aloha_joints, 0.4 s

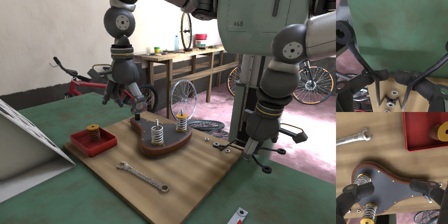R joints 110 30 -121 95 -68 15 -111, 563 -187 146, 0 0 -100, -9 -100 0, 50, tips 0 -35 130, 23 95 136, 0 33 132, -23 99 132. L joints 87 39 -111 119 -65 -5 -18, 384 134 31, -11 -13 -99, 99 -9 -10, 6, tips 0 13 129, 23 -102 129, 0 -11 131, -23 -102 129. Torso joints 764. Base. Camera 891 248 368, -70 -59 -40, -65 76 0
[1.522, 0.688, -1.933, 2.082, -1.135, -0.088, -0.306, 0.05, 0.000, 0.013, 0.129, 0.023, -0.102, 0.129, 0.000, -0.011, 0.131, -0.023, -0.102, 0.129, 1.917, 0.519, -2.112, 1.659, -1.181, 0.259, -1.942, 0.40, 0.000, -0.035, 0.130, 0.023, 0.095, 0.136, 0.000, 0.033, 0.132, -0.023, 0.099, 0.132, 0.764, 0.000, 0.000, 0.000]

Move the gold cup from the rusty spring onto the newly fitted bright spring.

[1.522, 0.688, -1.933, 2.083, -1.136, -0.088, -0.305, 0.04, 0.000, 0.012, 0.129, 0.023, -0.102, 0.129, 0.000, -0.011, 0.131, -0.023, -0.103, 0.129, 1.923, 0.603, -2.199, 1.472, -1.175, 0.319, -2.211, 0.40, 0.000, -0.035, 0.131, 0.023, 0.100, 0.132, 0.000, 0.034, 0.132, -0.023, 0.104, 0.129, 0.764, 0.000, 0.000, 0.000]
